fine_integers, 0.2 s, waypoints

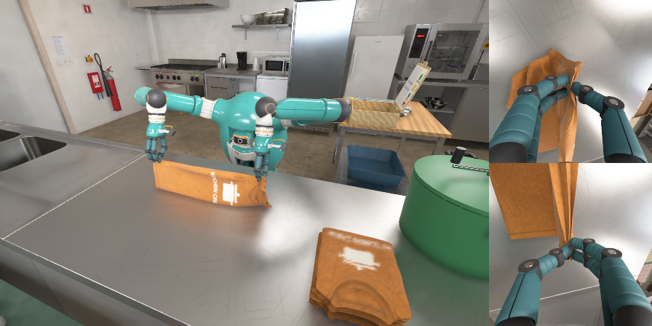R 567 -209 140, 24 0 -97, 97 1 24, 0, tips 0 -6 143, 12 7 145, -12 8 145. L 567 215 141, 24 0 -97, 97 0 24, 0, tips 0 8 143, 12 -8 145, -12 -9 146. Base. Camera 1237 402 576, -83 -30 -48, -34 94 -1
56722,-20940,14014,20871,21013,2474,0,0,-589,14276,1151,675,14497,-1152,841,14531,56687,21529,14123,20892,20991,2569,4,0,835,14339,1152,-819,14491,-1152,-939,14560,0,0,0

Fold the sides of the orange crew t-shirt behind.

58504,-20944,11810,20968,21111,2301,8,0,1005,13378,1152,-646,13875,-1151,-647,13816,58570,21625,11919,20990,21089,2396,0,0,-874,13366,1151,501,13893,-1152,567,13855,4,17,2
